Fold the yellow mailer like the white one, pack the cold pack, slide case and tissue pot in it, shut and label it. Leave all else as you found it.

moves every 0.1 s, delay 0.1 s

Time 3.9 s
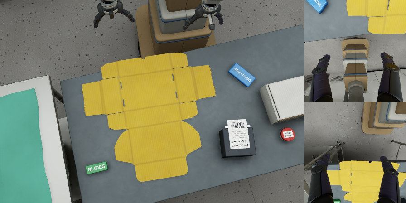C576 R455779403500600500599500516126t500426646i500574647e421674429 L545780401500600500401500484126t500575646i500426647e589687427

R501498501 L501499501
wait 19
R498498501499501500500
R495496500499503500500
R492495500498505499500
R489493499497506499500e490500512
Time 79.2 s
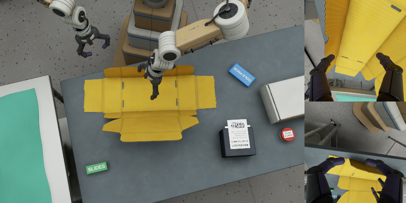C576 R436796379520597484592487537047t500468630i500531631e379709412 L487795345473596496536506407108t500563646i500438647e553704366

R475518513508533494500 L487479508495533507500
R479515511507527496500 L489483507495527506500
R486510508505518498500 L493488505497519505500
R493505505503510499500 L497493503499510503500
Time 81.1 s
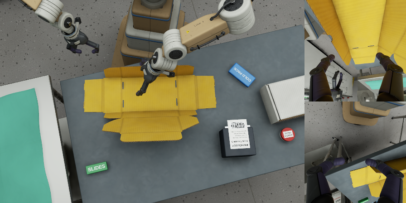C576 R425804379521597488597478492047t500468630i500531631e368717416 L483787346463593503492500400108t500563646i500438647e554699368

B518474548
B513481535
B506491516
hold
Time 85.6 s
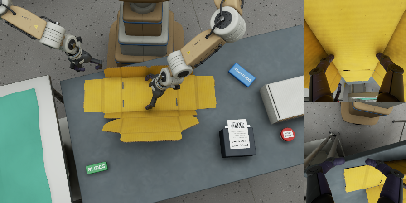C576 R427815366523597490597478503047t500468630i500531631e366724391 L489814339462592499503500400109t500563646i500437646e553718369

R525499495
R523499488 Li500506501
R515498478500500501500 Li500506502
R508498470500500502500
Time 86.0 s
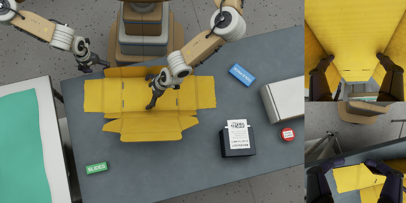C576 R436815363522597490597478503047t500468630i500531631e374725385 L489814340462592499503500400109t500563646i500437646e553718369

R510499467500500503500e528494485 L501508502
R516499470499500505500 Lt500499500
R525498476499500507500
R532498486500500507500 Li500507502
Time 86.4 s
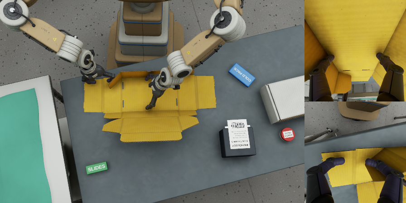C576 R441815350518598490598482504047t500468630i500531631e385723379 L489814339462592499503500400109t500563646i500437646e553718369

R535499499500501505500
R534501509499501503500 Lt500499501
R530501517
R526501520 Li500508502
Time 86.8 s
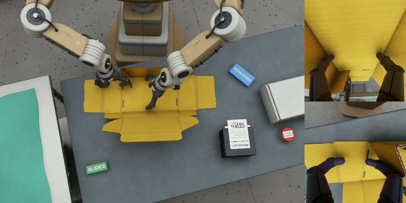C576 R455815348511599490599489503047t500468630i500531631e403724375 L489814339462592499503500400109t500563645i500437646e553718369

R517500516
R508500509
R503499504
Lt500498501i500508502
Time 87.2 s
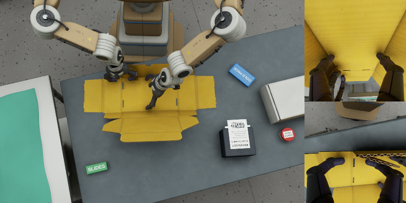C576 R463816354511599490599490503047t500468630i500531630e408725374 L489814339462592499503500400109t500563646i500437646e553718369

R499499501i500501500
R497499499
R491498492
R483498486
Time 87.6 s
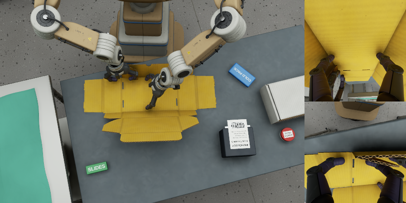C576 R462816354511599490599490503047t500468630i500532630e408725374 L489814340462592499503500400109t500563646i500437646e553718369

R475497484
R469497487 Li500509502
R465497494500500498500e468494505
R464497501500500497500 Lt500497500
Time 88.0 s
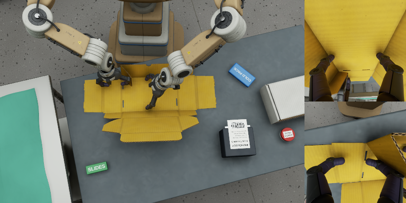C576 R453815347511599490599490503047t500468630i500532630e401724375 L489814339462592499503500400109t500563646i500437646e553718369

R467496503500500497500 Lt500497501
R473495502
R484496501 Lt500497501
hold
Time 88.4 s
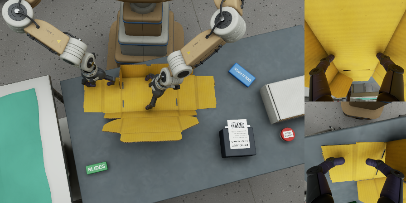C576 R439814347515598490599486503047t500468630i500532630e386722379 L489814339462592499503500400109t500563646i500437646e553718369

Li500510503
R501499501 Lt500496501
R500498498
R497492485499500499500
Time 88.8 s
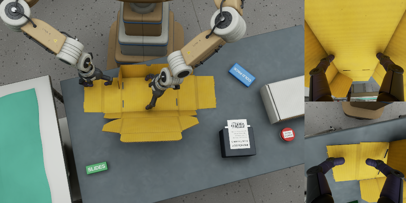C576 R437813347515598490599486503047t500468630i500532630e385722379 L489814339462592499503500400109t500563646i500437647e553718369

R494485469498500498500
R492481454497500498500
R490482444496501497500
R489495442496501497500
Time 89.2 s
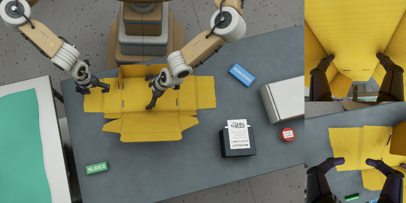C576 R435808335517598488599483503047t500468630i500532630e387719378 L489814339462592499503500400109t500563646i500437647e553718369

R489510445496501497500e542511490 Li500511502
R494516456496501498500e547516492 Lt500496501
R498514467496501499500e547520496
R499514473497501499500e549531502
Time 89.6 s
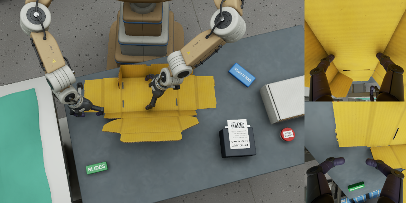C576 R431810312521596484598479503047t500468630i500532630e403722374 L489814339462592499503500400109t500563646i500437647e553718369

R508508481497500499500e543533506
R523501493e530520506 Lt500495501
R522502508500500500500e509500501
R509501523503500500500e481482495 Li500512502
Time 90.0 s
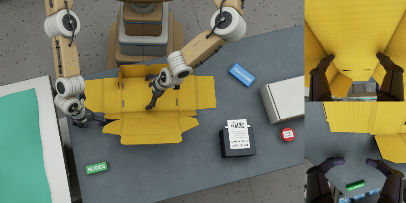C576 R435814304523595481597477504047t500468630i500532630e420733376 L489814339462592499503500400109t500563646i500437647e553718369

R501500533503500502500
R503498539502499504500i500499500
R510496538501498505500
R520498534501498505500
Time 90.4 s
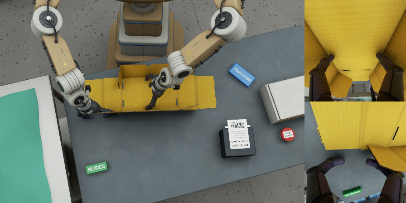C576 R438815315520597484598480502048t500468630i500532630e406725374 L489814339462592499503500400109t500563646i500437646e553718369

R530499525501499506500
R538501516501499506500 Lt500495501
R541502505i500502500 Lt500495501
R540503495500499503500 Li500513503
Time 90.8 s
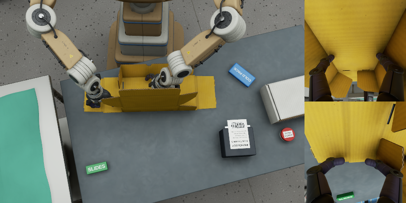C576 R448814325514598485599487503046t500468630i500530630e407723374 L489814340462592499503500400109t500563646i500437646e553718369

R532502489
R523501490i500502501
R514499493
R506498497
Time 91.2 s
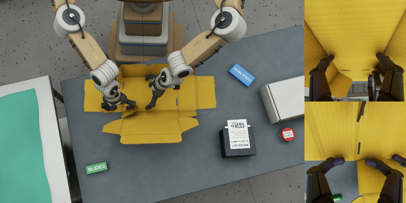C576 R462816322511598486599489504046t500468630i500531630e428727376 L489814339462592499503500400108t500562646i500437646e553718369

Li500514502
hold
R495500504
R489499508 Li500514503
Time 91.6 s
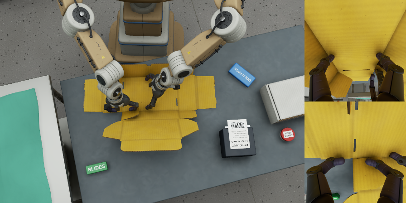C576 R463815320511598485599489504047t500468630i500531631e433728377 L489814340462592499503500400108t500563646i500437646e553718369

R479497511i500501500e461490491
R470496513
R464496509500500499500 Li500515503
R462497502500500497500i500500499
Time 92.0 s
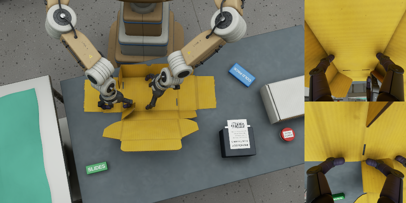C576 R455815324511598484599490504048t500468630i500532631e417724374 L489814339462592499503500400108t500563646i500437646e553718369

R464496498501500497500i500499500
R468495498501500498500i500499500 Lt500494502
R478495499
R490497500
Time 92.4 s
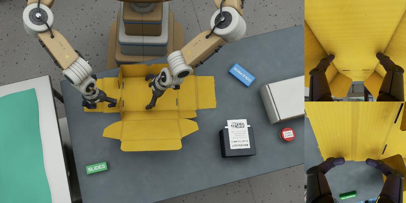C576 R440814324514598485599486504047t500468630i500532631e401723375 L489814340462592499503500400108t500563646i500437646e553718369

hold
hold
Li500516503
R500494502500499500500t500497507i500512516 L502505502t500487500i500517501
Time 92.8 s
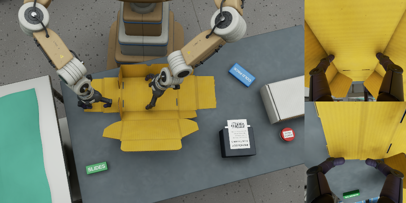C576 R438813323515598485599486504047t500468630i500532631e399722375 L489814339462592499503500400108t500562646i500437646e553718369

R500485504499497500500t500480515i500520515 L504497502500499499500t500488500i500514501
R502474507499492500500t500475514i500525512 L508487503501497499500i500513500
R507466511499486500500t500477509i500519504 L511474506501495500500t500494500i500511499
R516467514498478499500i500512501 L518469509503491499500i500511494e520477502
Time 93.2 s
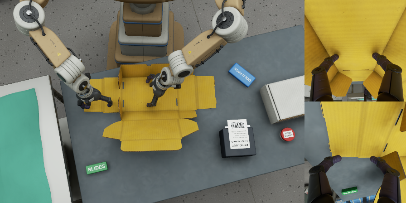C576 R438806325516598485598486512089t500447645i500553646e395716376 L491811340463593499506501400084t500551646i500451647e558714369

R524474515497470499500t500495500 L525471512505486499500t500497500i500512490e526477504
R530481515496465499500t500496499 L531477515506480498500t500494499i500513485
R532484515495463499500 L534483518507476498500t500491494i500504493
R532486515494463498500t500498500 L536488520509473498500t500491491i500503493
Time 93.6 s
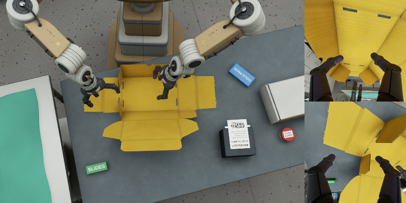C576 R447796330522597488586486549105t500439646i500561647e396710376 L500801344465593496526506404066t500548646i500465638e567707371

R532485515493462497500e513489499 L537490522509471499500t500491489i500501497
R532487515493463496500e514490499 L537491523509469499500t500496494
R532489514492465496500e515492499 L537492524509469498500t500497496
R531498513493469496500e518499498 L537493523509469498500t500498497
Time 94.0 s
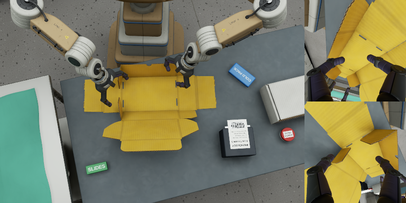C576 R463790337532595494540492591108t500437646i500561647e402704375 L518796354469595493568517429051t500536635i500468631e587704379

R530510510494475497500 L537493522509468499500t500497496
R527524507495482498500 L536494522508468499500t500497498i500501500e528496521
R524535504497489498500 L535494522507469499500t500495500i500509497e525495522
R519538502498494498500 L530494520506473499500t500500501i500500499
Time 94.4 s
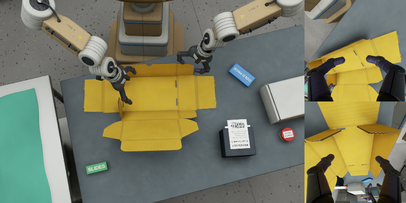C576 R475795340536593498509498600107t500437646i500561647e409707374 L533794362473596491591522464048t500533632i500468631e597703386

R514532501 L523495515505480499500t500500499i500499500
R508521501 L513497509504488499500t500501498
R502508501499500500500 L504497504502495499500t500500498
L500498502
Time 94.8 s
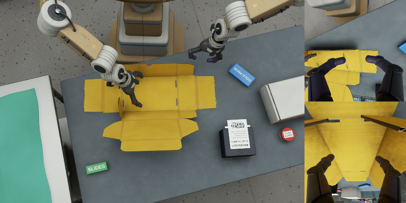C576 R482809340537593499504500600107t500437646i500561647e417718374 L543792368477597490597523496046t500532631i500470630e605703394

hold
L499499502500500500500i500499500
L499499501
hold
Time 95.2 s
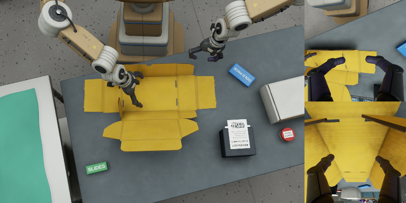C576 R482809340537593499503500600107t500437646i500561647e417718374 L543792369477597490597523497046t500532630i500469630e605703394

hold
R498499502
R497499502
hold
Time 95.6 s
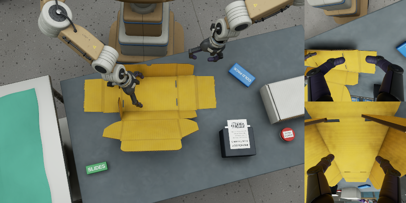C576 R482809340537593499503500600107t500437646i500561647e417718374 L543792369477597490597523497047t500532630i500469630e605703394

hold
hold
B500502504
B501508515
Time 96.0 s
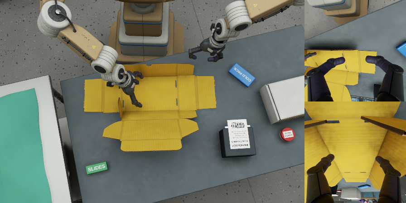C576 R481809340537593499503500600107t500437646i500561647e416718374 L544792369477597490597523497047t500532630i500469630e605703394

B502514526
B502513525
B501507514
hold
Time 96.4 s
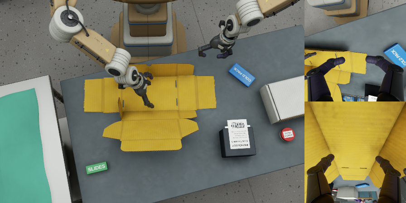C576 R495809340537593501497500600107t500437646i500561647e427718369 L555793372477597489597523503047t500532630i500469630e614703401

hold
hold
hold
hold
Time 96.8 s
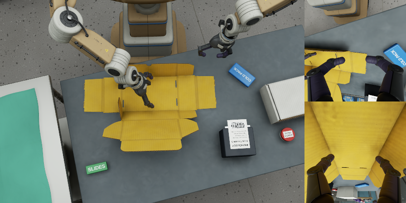C576 R493809340537593501497500600107t500437646i500561647e426718369 L553792372478597489597523503047t500532630i500469630e614703401

hold
hold
hold
L499506501
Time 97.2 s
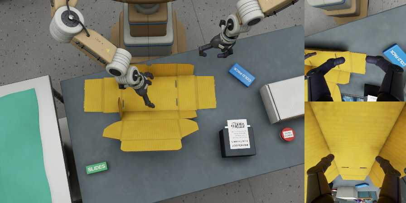C576 R493809340537593501497500600107t500437646i500561647e426718369 L553792372478597489597523503047t500532630i500469630e614703401

L499514500
R500498500 L498522499
R499498499 L498529499
R498499499 L498532500
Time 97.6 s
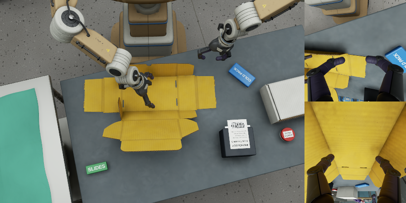C576 R493809339537593501497500600107t500437646i500561647e427718369 L553800372478597489597523503047t500532630i500469630e613706399

R498499499 L498532500
L498526500
R499498500 L498518500
L499508500
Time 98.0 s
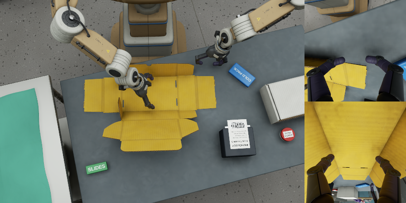C576 R493809339537593501497500600107t500437646i500561647e427718369 L553814371478597489597523503047t500532630i500469630e611716396

hold
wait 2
L499498501
hold
L497497501e497495496
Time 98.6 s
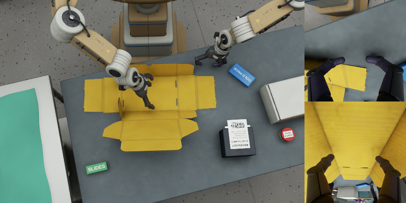C576 R493809339537593501497500600107t500437646i500561647e427718369 L553815371478597489597523503047t500532630i500469630e611717396

L497497500e497495496
Le498499498
hold
hold
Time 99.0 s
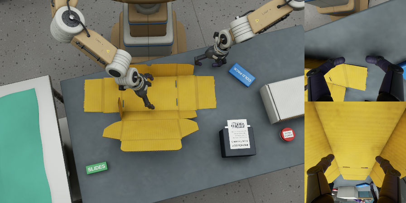C576 R493809338537593501497500600107t500437646i500561647e427718369 L552814371478597489597523503047t500532630i500469630e610716395

R499505501
R499511501
R499513502
R499512502
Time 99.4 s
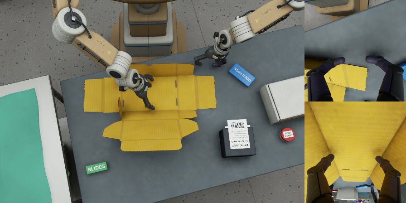C576 R493813338537593501497500600107t500437646i500561647e428721369 L552814371478597489597523503047t500532630i500469630e610716395

R499509502
R499508502
R499508502500500500500
hold
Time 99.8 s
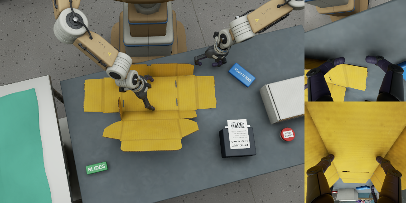C576 R493814338538593501497500600109t500437646i500563646e429722369 L552814371478597489597523503047t500532630i500469630e610716395

Ri500499501
R499508503
L498499501
Ri500498502 L489499501
L480498501
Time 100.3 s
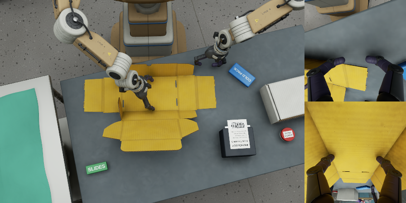C576 R493814338538593501497500600109t500438646i500563646e429722369 L551814371478597489597523503047t500532630i500469630e610716395

L477498496
Ri500497502 L478498489
L487498478500499499500
L494498469500499498500
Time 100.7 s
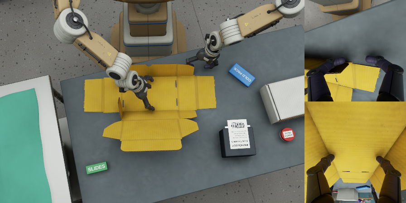C576 R493814338538593501497500600109t500438646i500563647e429722369 L543814367478597489597522503047t500532630i500469630e603717389

L494499467500500497500
Ri500497501 L487499467500500495500
L478498474499500494500e459494478
Rt500499501i500496501 L471498483499500493500i500500501e455495480
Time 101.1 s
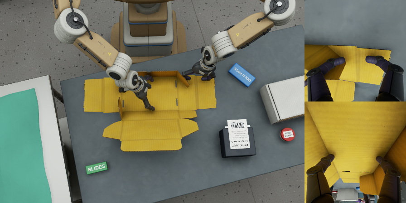C576 R493814338538593501497500600109t500438646i500563647e429722369 L539814353483598489598517503047t500532630i500469630e593716382

L466499493500500495500
L464501504500499496500
L467501513
L471501517
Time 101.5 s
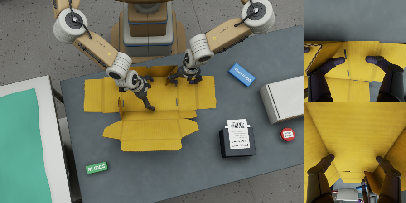C576 R493814338538592501497500600108t500437646i500563646e429722369 L525815351490599489599510504046t500532630i500469631e576716375

L480501514i500499500
L490500509
Ri500496502 L496499504
Rt500499500
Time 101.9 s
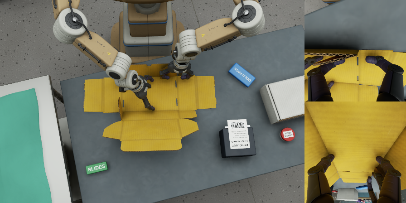C576 R493814338538592501497500600108t500437647i500563646e429722369 L518815356490599489599510504046t500532630i500469631e569717374

hold
L502499500
Rt500499499i500495501 L509498494i500499499
L518497488
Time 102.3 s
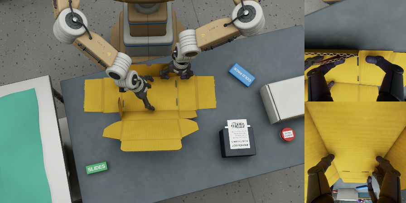C576 R493814338538592501497500600108t500437646i500563647e429722369 L518815356490599489599510504047t500532630i500468631e569717374

L526497487
L531497490500501501500e525494506
L536497497500500502500
Ri500495502 L535497504500500503500i500501501
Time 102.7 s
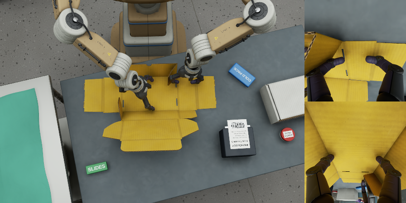C576 R493814338538592502497500600109t500437645i500562646e429722369 L530814350489599489599511503047t500532630i500468630e578716376

Rt500500501 L533496505
L527495503500500501500
L515496502
hold
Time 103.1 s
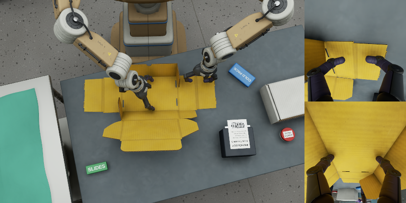C576 R493814338538593501497500600109t500437646i500562646e429722369 L543813352486598489599514504047t500532630i500469631e591714381

hold
hold
Rt500500501i500494502
L500499501
L501500500
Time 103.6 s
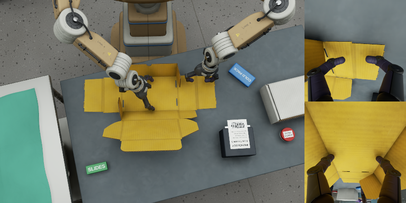C576 R493814338538593501497500600108t500437646i500562646e429722369 L543813352487598489599514504047t500532630i500469631e592714382

hold
Rt500501500
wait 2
L500492484499500501500
L501485466
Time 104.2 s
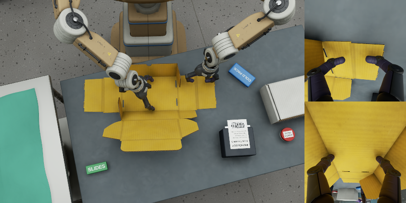C576 R493814338538592501497500600108t500437646i500563647e429722369 L544813352487598489599514504047t500532630i500469631e593714382

L502479452498500501500e484488492
Ri500493502 L503476444497500502500
L503475438497499502500
L503479440496499502500
